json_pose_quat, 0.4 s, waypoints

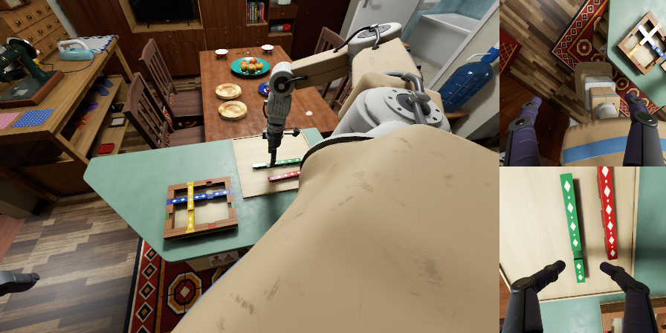R 262 -501 83, 0 1 -100, -58 81 1, 53, tips 0 -35 146, 0 35 147. L 274 134 397, 0 0 -100, 0 -100 0, 126, tips 0 75 146, 0 -74 147. Base. Head -55 52. Camera 60 -64 626, 35 -51 -79, -82 -57 0
{"right": {"position": [0.262, -0.501, 0.083], "rotation": [0.003, -0.305, 0.952, 0.006], "gripper": 0.053, "thumb": [0.000, -0.035, 0.146], "index": [0.000, 0.035, 0.147]}, "left": {"position": [0.274, 0.134, 0.397], "rotation": [0.001, -1.000, 0.000, 0.001], "gripper": 0.126, "thumb": [0.000, 0.075, 0.146], "index": [0.000, -0.074, 0.147]}, "base": [0.000, 0.000, 0.000], "head": [-0.960, 0.903]}

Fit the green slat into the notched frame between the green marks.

{"right": {"position": [0.247, -0.534, 0.083], "rotation": [0.000, -0.376, 0.926, 0.003], "gripper": 0.054, "index": [0.000, 0.036, 0.146]}, "left": {"rotation": [0.000, -1.000, 0.000, 0.001]}, "head": [-0.957, 0.903]}
